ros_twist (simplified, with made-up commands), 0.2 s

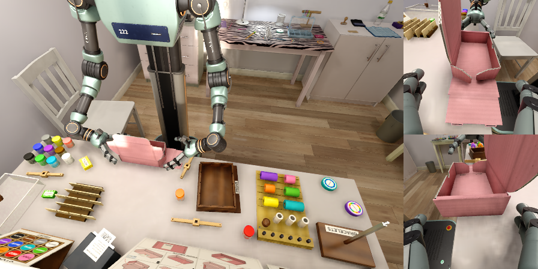R 360 -121 25, 0 90 -44, 100 0 0, 126, tips 0 -83 141, 12 82 142, -12 82 142. L 375 149 69, 0 -87 -49, -100 0 1, 126, tips 0 84 140, 12 -83 141, -12 -83 141. Base. Camera 905 373 817, -66 -10 -74, -16 99 1

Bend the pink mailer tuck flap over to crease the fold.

right_twist: {linear: {x: 0.001, y: 0.078, z: -0.006}, angular: {x: 0.00, y: 0.00, z: 0.00}}
right_gripper: {position: 0.126}
right_thumb: {thumb_x: 0.000, thumb_y: 0.020, thumb_z: 0.009}
right_index: {index_x: 0.000, index_y: -0.016, index_z: 0.006}
right_middle: {middle_x: 0.000, middle_y: -0.015, middle_z: 0.006}
left_twist: {linear: {x: 0.063, y: 0.038, z: 0.137}, angular: {x: 0.30, y: 0.04, z: 0.00}}
left_gripper: {position: 0.126}
left_thumb: {thumb_x: 0.000, thumb_y: 0.000, thumb_z: 0.000}
left_index: {index_x: 0.000, index_y: 0.000, index_z: 0.000}
left_middle: {middle_x: 0.000, middle_y: 0.000, middle_z: 0.000}
cmd_vel: {linear: {x: 0.000, y: 0.000}, angular: {z: 0.00}}
